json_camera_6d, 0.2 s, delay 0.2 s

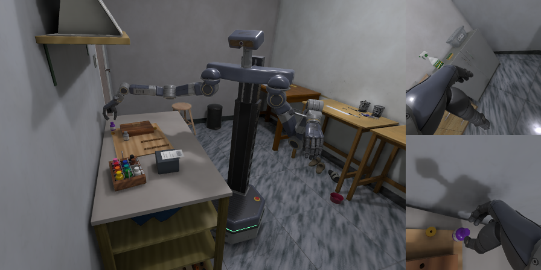R -639 -118 1527, -3 90 44, -100 -4 1, 33, tips 15 23 124, 24 71 125, 6 71 125, -10 40 66, -22 39 60. L 484 81 1028, -9 96 25, 28 -22 94, 96, tips 15 12 123, 21 -106 124, 4 -106 125, -13 -107 122, -28 -104 102. Base. Camera 680, 3 -90 -44
{"right": {"position": [-0.639, -0.118, 1.527], "rotation": [-0.023, 0.437, -0.899, -0.999, -0.038, 0.007], "gripper": 0.033, "thumb": [0.015, 0.023, 0.124], "index": [0.024, 0.071, 0.125], "middle": [0.006, 0.071, 0.125], "ring": [-0.010, 0.040, 0.066], "little": [-0.022, 0.039, 0.060]}, "left": {"position": [0.484, 0.081, 1.028], "rotation": [-0.957, -0.152, 0.249, 0.278, -0.220, 0.935], "gripper": 0.096, "thumb": [0.015, 0.012, 0.123], "index": [0.021, -0.106, 0.124], "middle": [0.004, -0.106, 0.125], "ring": [-0.013, -0.107, 0.122], "little": [-0.028, -0.104, 0.102]}, "base": [0.000, 0.000, 0.000]}

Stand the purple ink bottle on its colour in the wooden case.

{"right": {"position": [-0.639, -0.107, 1.534], "rotation": [-0.023, 0.438, -0.899, -0.999, -0.038, 0.007], "gripper": 0.031, "thumb": [0.015, 0.026, 0.124], "index": [0.024, 0.069, 0.125], "middle": [0.006, 0.069, 0.125], "ring": [-0.010, 0.040, 0.066], "little": [-0.022, 0.039, 0.060]}, "left": {"position": [0.484, 0.081, 1.028], "rotation": [-0.957, -0.152, 0.248, 0.278, -0.220, 0.935], "gripper": 0.096, "thumb": [0.015, 0.012, 0.123], "index": [0.021, -0.106, 0.124], "middle": [0.004, -0.106, 0.125], "ring": [-0.013, -0.107, 0.122], "little": [-0.028, -0.104, 0.102]}, "base": [0.000, 0.000, 0.000]}
